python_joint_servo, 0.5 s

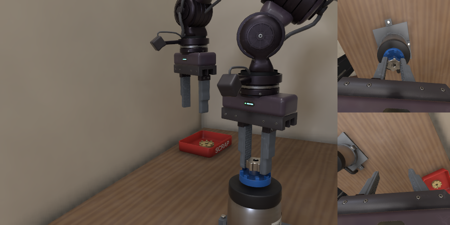R joints -25 130 23 108 -70 31 108, 450 -356 219, 0 0 -100, 39 -92 0, 66. L joints 128 -16 -116 91 -51 36 -122, 380 -143 158, 0 0 -100, 61 -80 0, 28. Torso joints 732. Base. Camera 552 300 358, -6 -97 -23, -100 7 -3
right.servo_j([-0.433, 2.276, 0.403, 1.888, -1.213, 0.548, 1.884])
right.gripper.move(0.066)
left.servo_j([2.239, -0.276, -2.028, 1.585, -0.894, 0.626, -2.131])
left.gripper.move(0.028)
torso.move(0.732)
base.move(0.000, 0.000, 0.000)

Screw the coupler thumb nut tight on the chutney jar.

right.servo_j([-0.433, 2.275, 0.402, 1.890, -1.213, 0.547, 1.884])
left.servo_j([2.235, -0.277, -2.025, 1.582, -0.901, 0.624, -2.743])
left.gripper.move(0.001)
